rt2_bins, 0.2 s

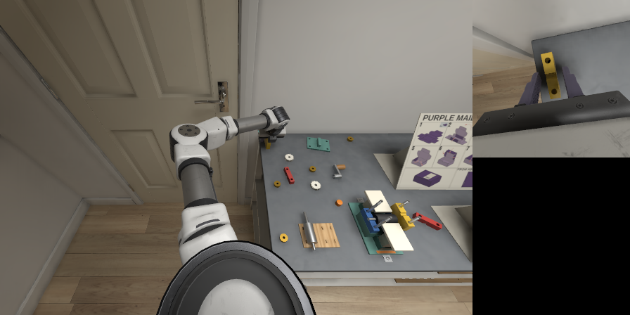R 895 -149 34, 43 2 -90, 5 -100 0, 40. Base. Head 0 50. Camera 247 0 672, 64 0 -77, 0 -100 0

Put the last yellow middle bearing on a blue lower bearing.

0 128 128 128 128 128 128 255 128 128 128 128 128
